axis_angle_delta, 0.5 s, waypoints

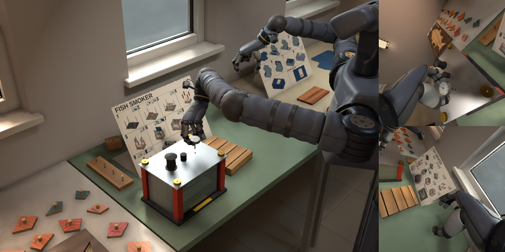R 440 -381 333, 0 0 -100, 99 17 0, 56, tips 14 11 124, 24 82 126, 6 82 125, -10 40 66, -22 39 59. L 561 15 228, -23 11 -97, -48 -87 2, 32, tips 15 -23 124, 24 -72 125, 7 -69 126, -10 -43 55, -22 -42 51. Base. Camera 244 1235 1062, 23 -82 -53, -97 -26 -1

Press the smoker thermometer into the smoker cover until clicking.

right position: 0.0 0.0 0.0; gripper: 5.6; thumb: 0.0 0.0 0.0; index: 0.0 0.0 0.0; ring: 0.0 0.0 -0.1; little: 0.0 0.0 0.0
left position: -0.1 0.3 -1.0; gripper: 1.7; thumb: 0.1 -1.4 -0.3; index: -0.1 0.7 -0.2; middle: 0.0 0.7 -0.2; ring: 0.0 0.0 0.0; little: 0.1 0.1 0.1
base: 0.0 0.0 0.0
